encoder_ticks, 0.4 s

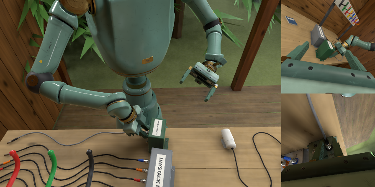R joints 28 46 -58 108 69 -64 18, 381 -149 46, 19 43 -88, -77 63 14, 26. L joints 9 44 -41 113 124 -22 126, 395 74 194, 45 -89 -12, -79 -45 41, 110. Torso joints 418. Base. Camera 792 -361 694, -66 32 -68, 48 88 -5
2362,2574,1383,3275,2837,1320,2250,26,2150,2553,1585,3331,3457,1802,3478,110,418,0,0,2048

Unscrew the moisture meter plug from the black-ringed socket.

2416,2498,1438,2927,3492,1142,1964,26,2148,2551,1586,3329,3459,1800,3476,110,419,0,0,2048
